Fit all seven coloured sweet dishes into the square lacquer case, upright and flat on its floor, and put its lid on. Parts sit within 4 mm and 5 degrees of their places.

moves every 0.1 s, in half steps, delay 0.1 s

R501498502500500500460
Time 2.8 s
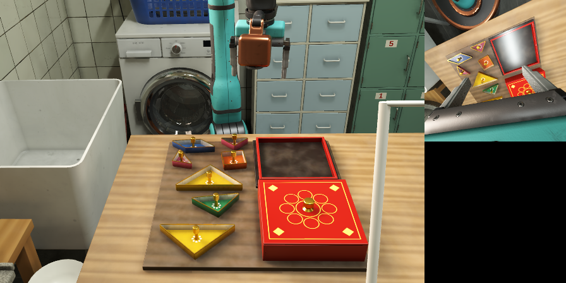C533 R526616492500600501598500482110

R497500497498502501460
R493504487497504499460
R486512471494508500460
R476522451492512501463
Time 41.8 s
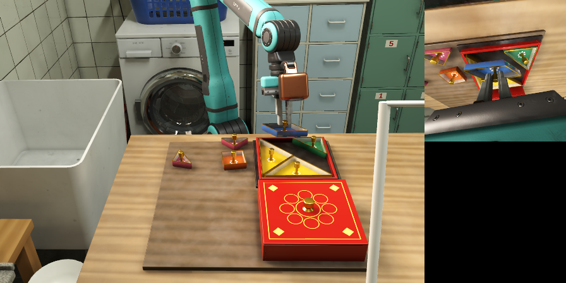C533 R545657500504593463599500510013

R499508503
R499518503
R499530503
R499534503
R499534503
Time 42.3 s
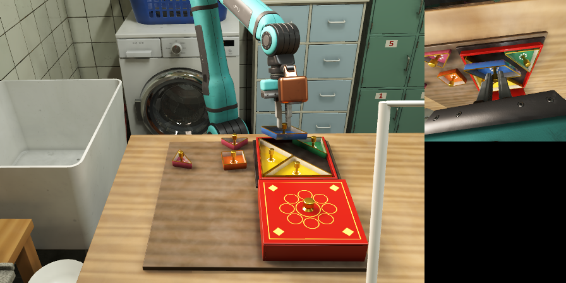C533 R545660500504593463599500510013

R499530503
R501526502
R501522502
R501518502
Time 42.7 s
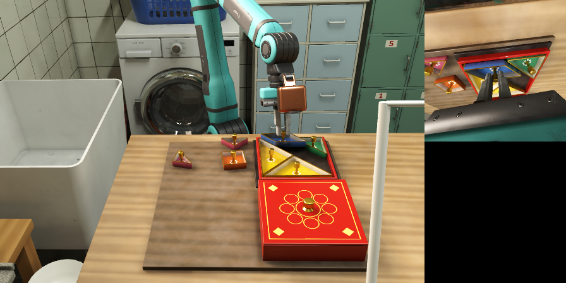C533 R545666500504593463599500510013

R501512502
R501506502
hold
hold
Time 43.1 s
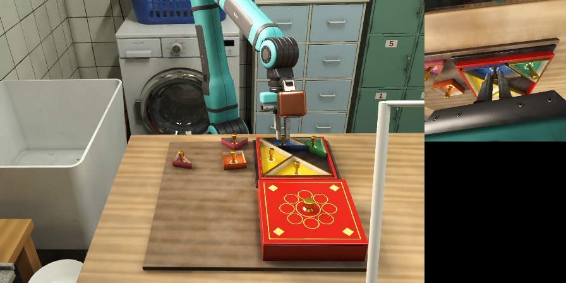C533 R545668500504593463599500510013

R500500500500500500520
hold
hold
hold
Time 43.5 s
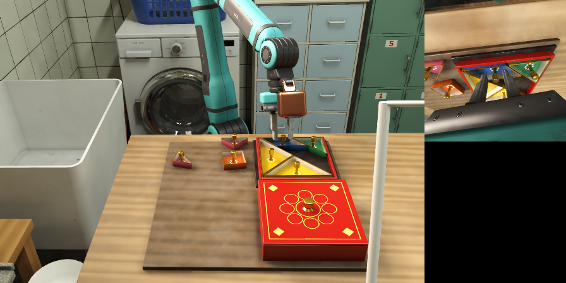C533 R545669500504593462599500511033

R501492502
R501484502
R494470500
R484454497500502500500
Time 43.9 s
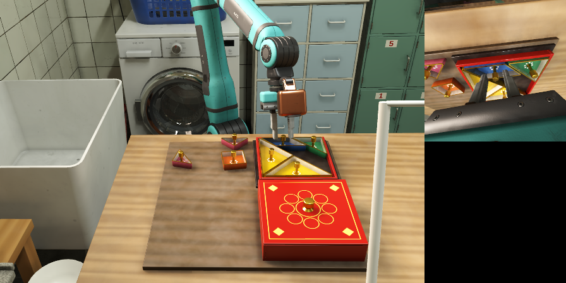C533 R545667500504593462599500510033

R462450490500506500500
R436454480500512500500
R410470473500516500500
R397484467500518500500
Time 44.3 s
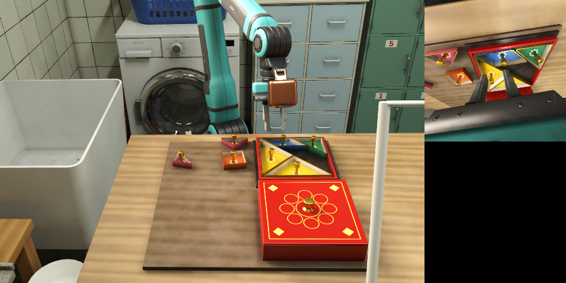C533 R537659498503593462600500506033

R394494465501516502500
R399502466501516502500
R412512472499514503500
R429520479499512503500
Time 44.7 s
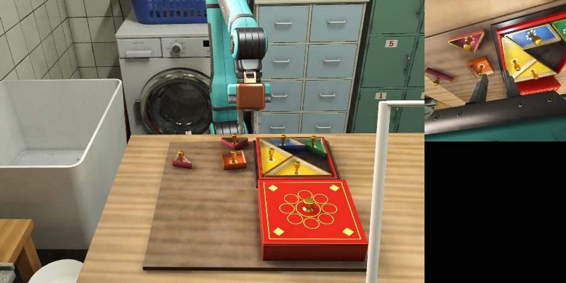C533 R519658491499593463600499496033

R450522486499508503500
R472522493501506502500
R489516498
hold
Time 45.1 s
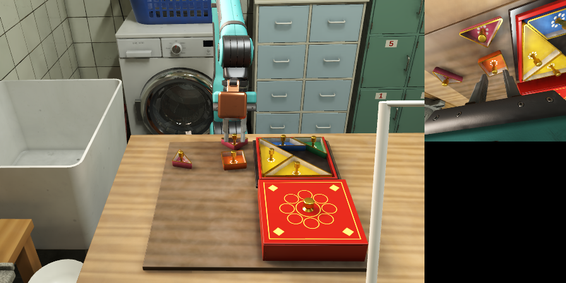C533 R511663489497593463600500491033

hold
hold
R498508494
R498518488
R499528485
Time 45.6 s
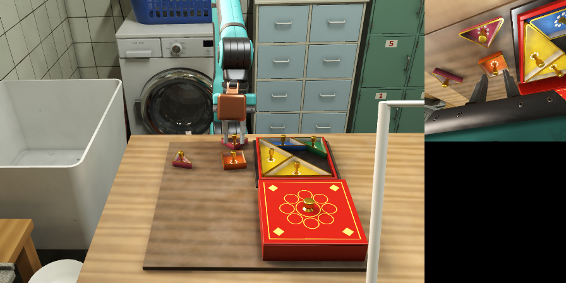C533 R510664488496593463600500491033

R500532487
R500528494
R499520498
R500508500
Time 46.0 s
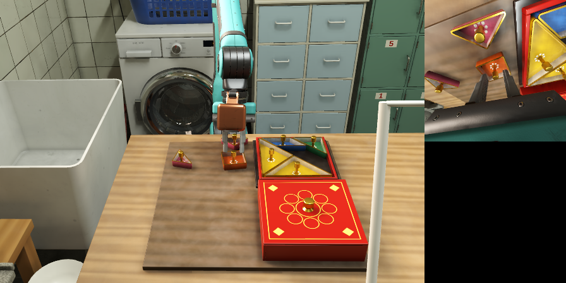C533 R510669486496593463600500491033

R501502502
hold
R501498502499500498467
hold
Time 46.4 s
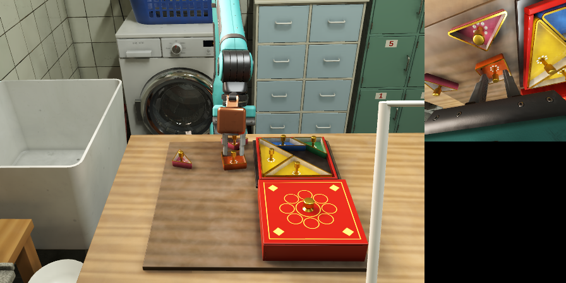C533 R510671485496593463600500491033

hold
hold
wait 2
R501488502
R501476502
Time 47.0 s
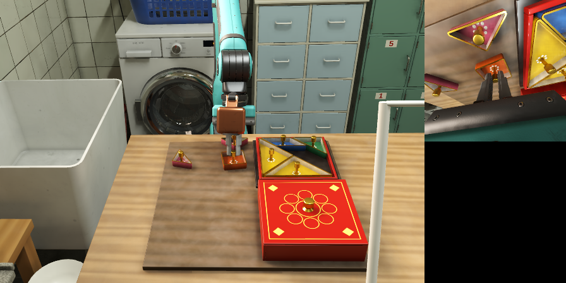C533 R510671485497593463600499491013

R507452502500496500500
R522432501498492501500
R551428499500482500500
R582436497500472500500
